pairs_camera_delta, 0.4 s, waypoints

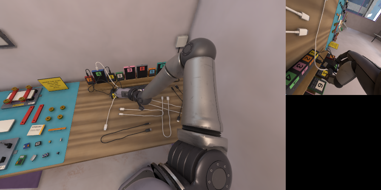R -131 -27 690, -26 -36 90, -97 10 -24, 5, tips 16 25 91, 15 49 92, 6 38 53, -9 36 47. Base. Head -35 52. Camera 1482, 0 -61 -79

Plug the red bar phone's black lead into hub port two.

position x=+17 y=-21 z=+24 rotation rx=+5.5 ry=-1.9 rz=+0.6 grip=-5 thumb thumb_x=+0 thumb_y=+6 thumb_z=-3 index index_x=+1 index_y=-5 index_z=-3 middle middle_x=+0 middle_y=+0 middle_z=+0 ring ring_x=+0 ring_y=+0 ring_z=+0 | base forward=+0 left=+0 turn_left=+0.0 | head pan=+0.1 tilt=+0.0
